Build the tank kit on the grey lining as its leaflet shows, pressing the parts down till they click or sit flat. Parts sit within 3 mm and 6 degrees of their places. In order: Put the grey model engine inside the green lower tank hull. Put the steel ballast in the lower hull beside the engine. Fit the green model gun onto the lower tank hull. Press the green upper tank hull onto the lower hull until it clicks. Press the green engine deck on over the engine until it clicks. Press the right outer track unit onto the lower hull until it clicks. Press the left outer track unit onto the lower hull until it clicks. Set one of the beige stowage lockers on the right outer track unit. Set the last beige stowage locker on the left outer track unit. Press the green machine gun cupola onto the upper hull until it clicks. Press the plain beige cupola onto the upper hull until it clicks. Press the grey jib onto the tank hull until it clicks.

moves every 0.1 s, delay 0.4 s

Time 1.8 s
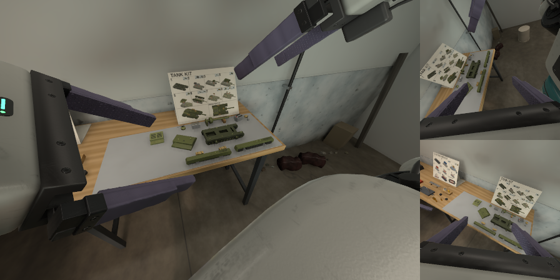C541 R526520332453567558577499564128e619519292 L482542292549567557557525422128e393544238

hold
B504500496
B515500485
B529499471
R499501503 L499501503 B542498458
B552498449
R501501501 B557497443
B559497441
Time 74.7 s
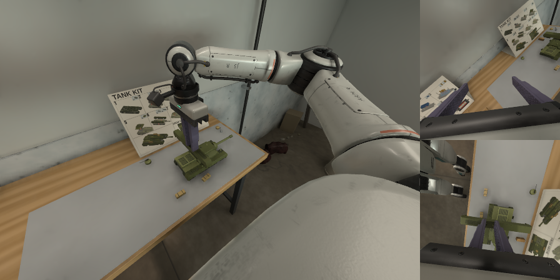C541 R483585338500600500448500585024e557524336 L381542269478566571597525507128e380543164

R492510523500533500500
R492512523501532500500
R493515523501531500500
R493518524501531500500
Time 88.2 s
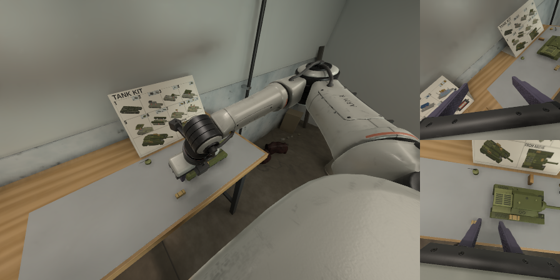C541 R478607319475590534580499560049e557533337 L381542269478567571597525507128e380543164

R497506500
hold
hold
hold
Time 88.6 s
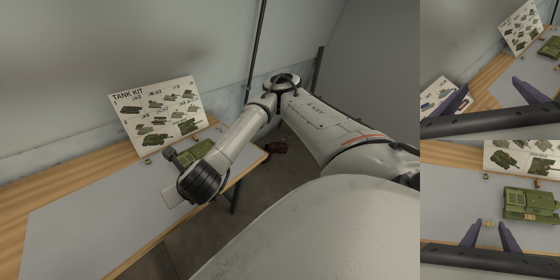C541 R473613313468584544580500560049e544538337 L381542269478566571597525507128e380543164

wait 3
R500503501
R499507502
R498513503
R497518504501499501500
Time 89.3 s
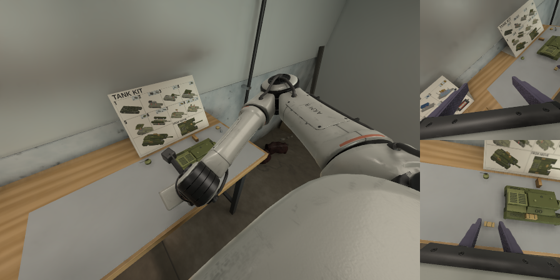C541 R472613313468584543580500560049e544538337 L381542269478566571597525507128e380543164

R496520505
R497520505500500500500
R498515503
R498509502
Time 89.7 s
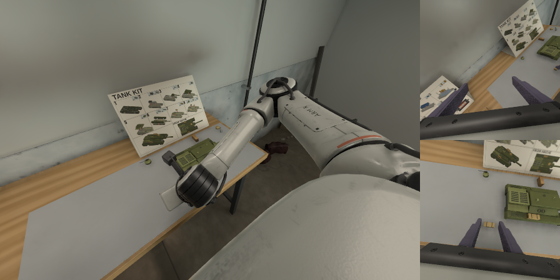C541 R472618314467584544580500560049e544542337 L381542269478566571597525507128e380543164

hold
hold
R500500500500500500484
hold
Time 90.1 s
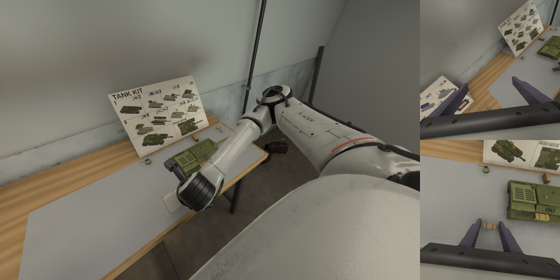C541 R470625316467584544580500560049e544546336 L381542269478566571597525507128e380543164

hold
hold
hold
hold
R500494500
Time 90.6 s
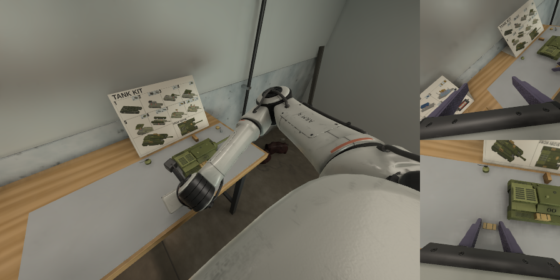C541 R470625316467584544580500560037e544546336 L381542269478566571597525507128e380543164

R500486502e502489501
R501473509e509479502
R501463518e518473503
R502463533e529472500
R502468546
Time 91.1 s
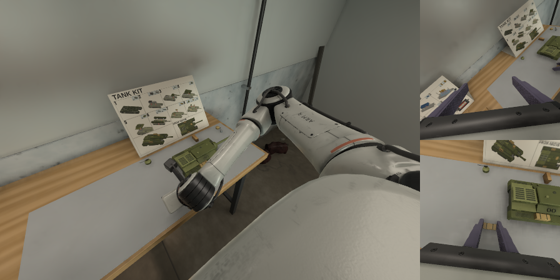C541 R470623316467584544580500560037e544544337 L381542269478566571597525507128e380543164

R503478556500499500500
R504489560
R504499561
R503507560e515501497
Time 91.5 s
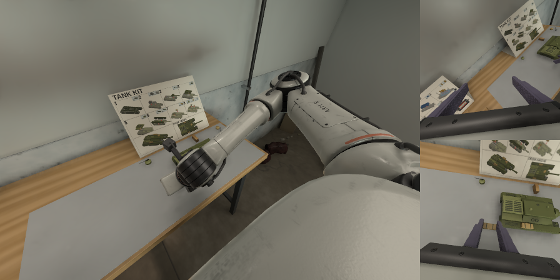C541 R471609327467584544580500560037e557533337 L381542269478566571597525507128e380543164

R503517553 Le500500501
R503522542
R503520525
R501516509501499500500
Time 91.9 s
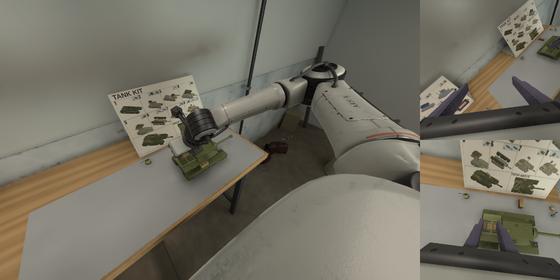C541 R473605353467584543579500561037e568532335 L381541269478566571597525507128e380544164

R500508502
R500503499500500500500
hold
hold
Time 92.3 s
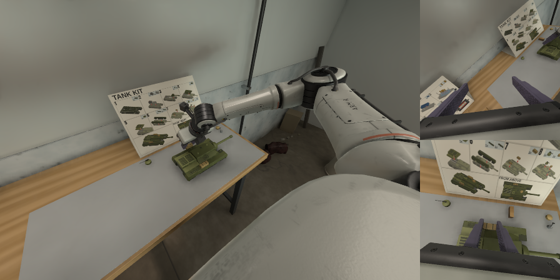C541 R474613369467584543579500561037e568535335 L381542269478566571597525507128e380544164

hold
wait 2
R499501500
R499503500
R500505499
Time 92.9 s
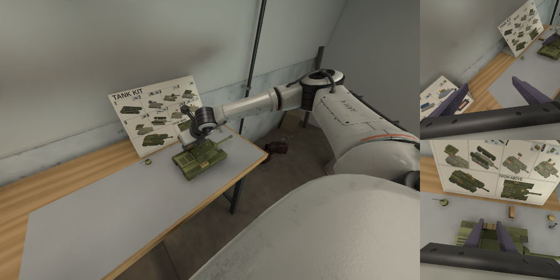C541 R474615369467584543579500561037e568535335 L381542269478566571597525507128e380544164

R501505499
R502505499
R502507499
R503509499
R503511499
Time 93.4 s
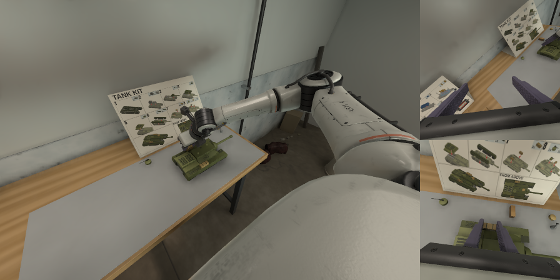C541 R473616368466584543579500561037e567536335 L381542269478566571597525507128e380544164

hold
hold
R503510499
R503512499
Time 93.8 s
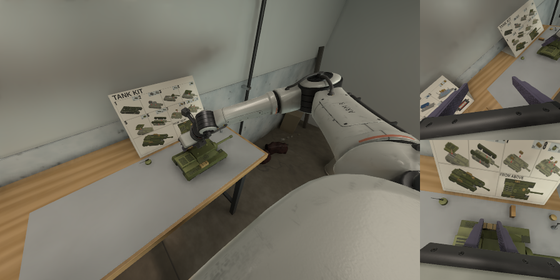C541 R473617369466583544579500562037e568537336 L381542269478566571597525507128e380544164

R503513499
R503513499
hold
hold
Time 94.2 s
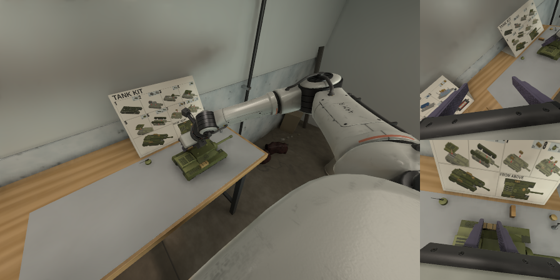C541 R473617369465583544579500562037e568537336 L381542269478566571597525507128e380544164

R502507499499500499500
R500501500500500500510
R500500500500500500506
hold
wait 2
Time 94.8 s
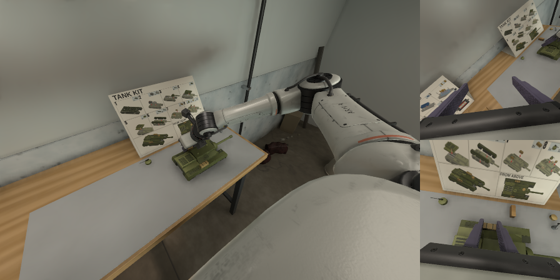C541 R474617369465582545579500562037e568537335 L381542269478566571597525507128e380544164

hold
hold
hold
R501495499
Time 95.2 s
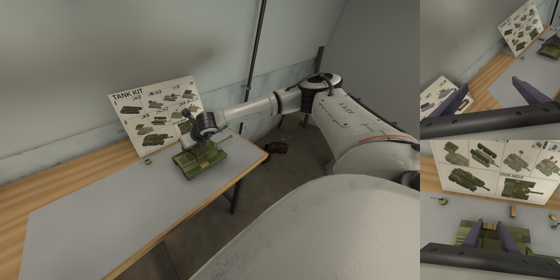C541 R474617368465582545579500562043e568537335 L381542269478566571597525507128e380544164

R501488497500499500500
R497479494500494500500
R491473490500487500497
R482477489500480500500
R474484490500475501500
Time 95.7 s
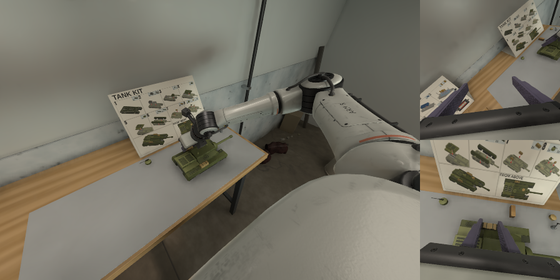C541 R474615368465582545578500562043e569536335 L381542269478566571597525507128e380544164

R469490491500472501500
R469494491500471501500e485496503
R468497492500472501500
R468500492501472501500
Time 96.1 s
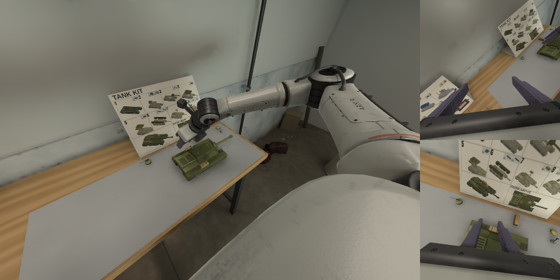C541 R466605364454582533558500581040e570533335 L381542269478566571597525507128e380544164

R468503491501471500500
R468505492500472500500
R467507493500472501500
R467510493500473501500
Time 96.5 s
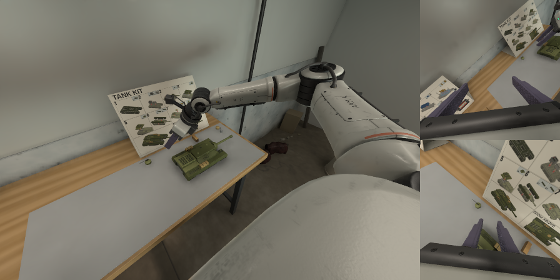C541 R452604360443582511519500598040e562533336 L381542269478566571597525507128e380544164

R469514493501476501500
R473516493501481501500
R483515496501488501500
R492511498
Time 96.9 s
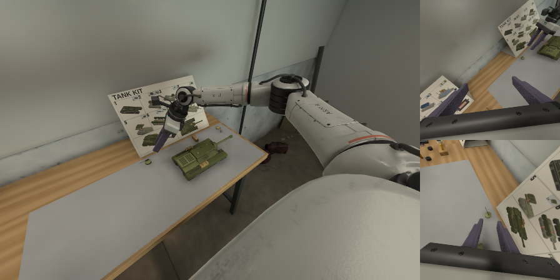C541 R438607357443581486478501597040e545541337 L381542269478566571597525507128e380544164

R498506500500499500500
hold
hold
hold
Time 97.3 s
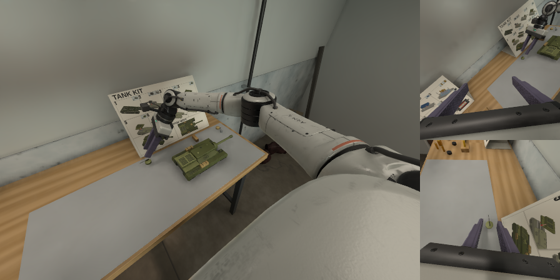C541 R430613354446581476459500591040e531547334 L381542269478566571597525507128e380544164

hold
hold
hold
R499503500
R498507499
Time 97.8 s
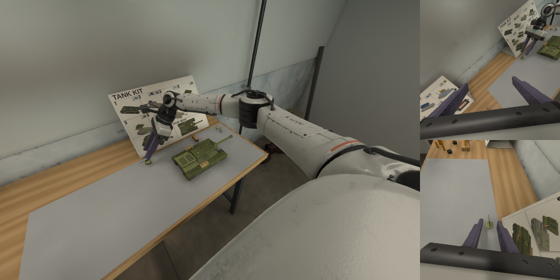C541 R430613354446581475459500591040e530548334 L381542269478566571597525507128e380544164

R496513498
R495518499
R494521499501500500500
R493519498
R496514498
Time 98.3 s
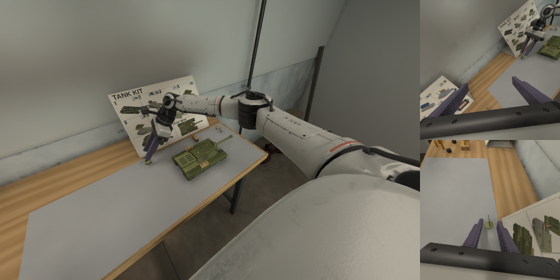C541 R429616354446581475459500591040e529549333 L381542269478566571597525507128e380544164

R498508499
R499504500
hold
hold
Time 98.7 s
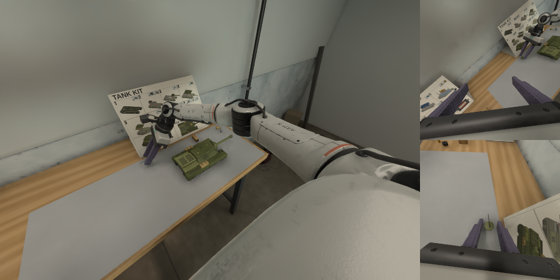C541 R426624353446581476458500591040e525553331 L381542269478566571597525507128e380544164

R500500500500500500474
hold
hold
hold
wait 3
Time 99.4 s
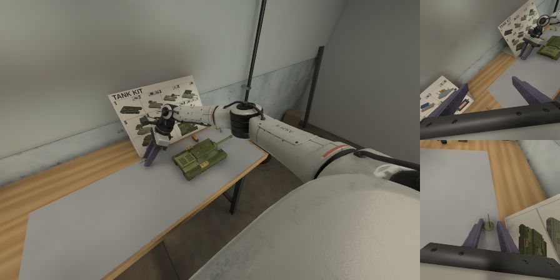C541 R426625353446581476459500591040e524554331 L381542269478566571597525507128e380544164

hold
R500494500
R501487500500502500500
R505478502500509500500
R510472503500516500500
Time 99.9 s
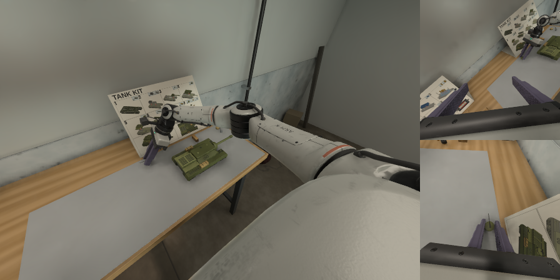C541 R426625353446581476459500591026e524554331 L381542269478566571597525507128e380544164

R516473502500523500500
R519478501500528500500e537463510
R519483500499529500500e528457504
R518488500499528500500e516463500 Le501498499
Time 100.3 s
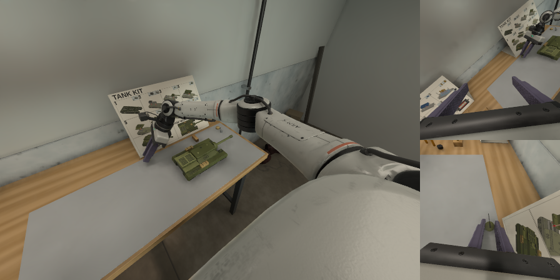C541 R428616354444581484471499596026e533548334 L381542269478566571597525507128e380544164

R518492501499528500500e513475499
R519493501499528500500e512492500
R519494502499529500500e507498500
R520494503499531500500e502498500
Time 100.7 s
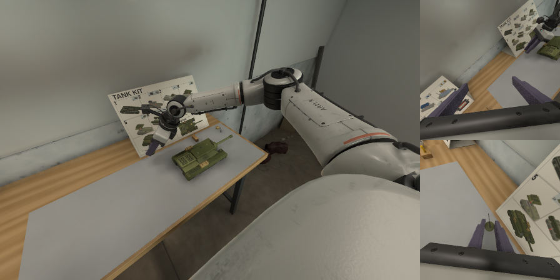C541 R436608355442581509513499599026e546531337 L381542269478567571597525507128e380543164

R521494503500533500500e494496499
R522495503500534500500
R522496502500534500500
R523497501500534500500
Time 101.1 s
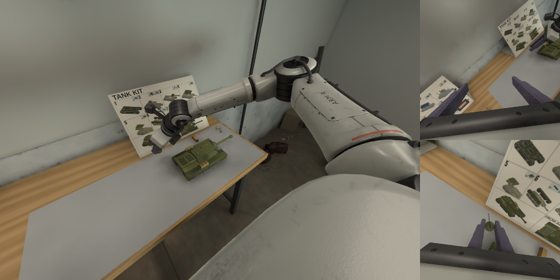C542 R445606355451581531553500585026e550529337 L381542269478567571597525507128e380543163

R523499501500534500500
R523499501500533500500e477498497
R524500501500533500500e476498496
R524500500500534500500
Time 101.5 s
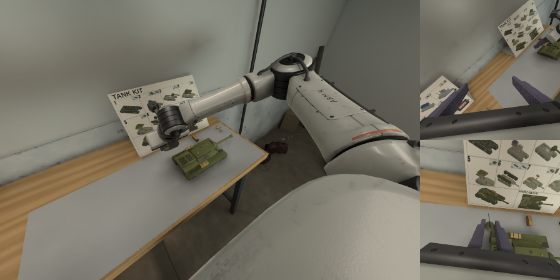C541 R455603356472581552588500548026e544527336 L381541269478566571597525507128e380543164

R523501500500534500500e478500495
R523501500500533499500e481500495
R523501499500533499500e482503495
R523502499500533500500
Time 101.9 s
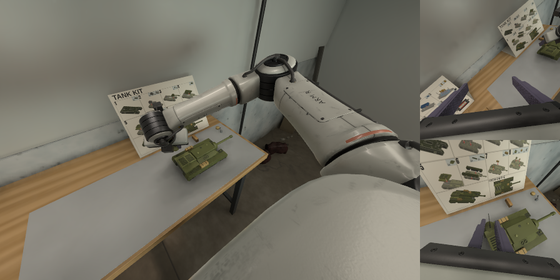C541 R465604356501581559600500499026e535528335 L381542269478566571597525507128e380543163

R523503499500533500500
R523504499500533500500e490505497
R522505499500532500500e491496496
R519504499500529500500e494496497
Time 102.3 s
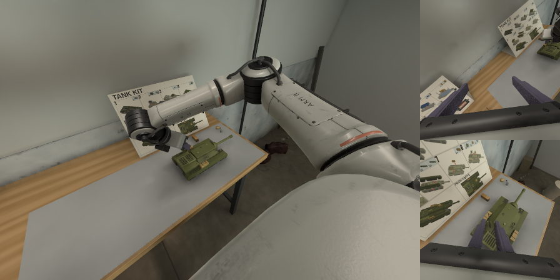C541 R476604356529581551587500450026e527529333 L381542269478566571597525507128e380543164

R516505499500524500500e497502499
R511506499500516500500e500504500
R506505499500508500500e500502500
Re500500500
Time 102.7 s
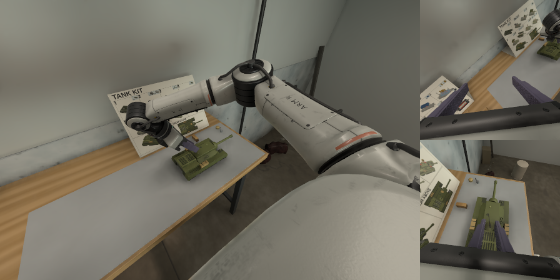C541 R485606355550581531554500416026e523529332 L381542269478566571597525507128e380543164

hold
hold
hold
hold
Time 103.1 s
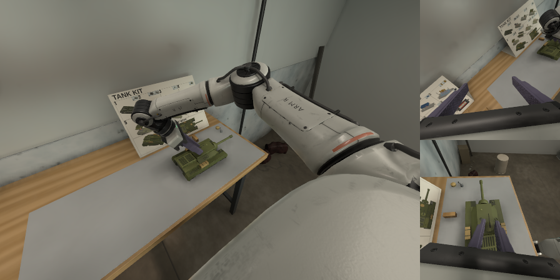C541 R488608355554581523540499408026e523531332 L381542269478566571597525507128e380543163

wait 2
R500501501500501501500
R500502501
R500503501
R500503500
R500504500
